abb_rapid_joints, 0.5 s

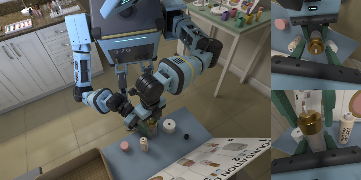R joints 61 15 -42 107 -150 43 2, 579 43 45, 63 72 -29, 75 -66 1, 46. L joints 124 13 -85 75 -90 95 -86, 576 39 105, 0 -1 -100, -52 85 -1, 60. Torso joints 337. Base. Camera 943 1 708, -68 -1 -74, 10 99 -11
T_ROB_R: MoveAbsJ [60.7,15.0,-42.2,106.6,-149.8,42.7,2.5], vmax, fine, tool0;
T_ROB_R: g_MoveTo 45.5;
T_ROB_L: MoveAbsJ [123.6,13.0,-84.7,75.3,-89.8,95.5,-86.0], vmax, fine, tool0;
T_ROB_L: g_MoveTo 59.9;
Set_torso [336.8];
Set_base [0.0,0.0,0.0];

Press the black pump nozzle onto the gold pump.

T_ROB_R: MoveAbsJ [60.8,15.0,-42.3,106.7,-149.8,43.0,2.5], vmax, fine, tool0;
T_ROB_R: g_MoveTo 35.7;
T_ROB_L: MoveAbsJ [123.6,17.2,-79.5,74.8,-83.4,95.5,-59.8], vmax, fine, tool0;
Set_base [0.1,-0.1,0.0];
